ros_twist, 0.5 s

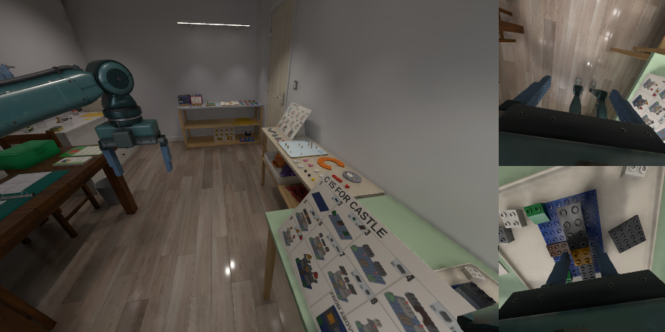R 152 -636 68, -1 0 -100, -5 -100 0, 46. L 533 184 345, 0 0 -100, 0 -100 0, 110. Base. Camera 118 -17 571, 85 -16 -51, -19 -98 0

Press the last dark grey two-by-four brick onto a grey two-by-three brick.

right_twist: {linear: {x: 0.000, y: 0.000, z: 0.065}, angular: {x: 0.00, y: 0.00, z: 0.00}}
right_gripper: {position: 0.046}
left_twist: {linear: {x: 0.000, y: 0.000, z: 0.000}, angular: {x: 0.00, y: 0.00, z: 0.00}}
left_gripper: {position: 0.110}
cmd_vel: {linear: {x: 0.000, y: 0.000}, angular: {z: 0.000}}
